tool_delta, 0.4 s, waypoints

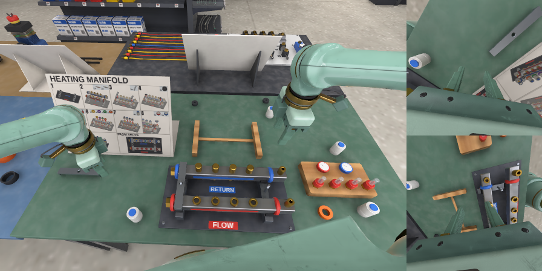R 218 407 323, -1 100 1, -3 1 -100, 48. L -321 526 279, -1 100 -1, -49 0 87, 45. Base. Camera 628, 0 79 61, 100 0 0

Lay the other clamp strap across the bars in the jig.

R500500500 L591578519500500552500 B500500500
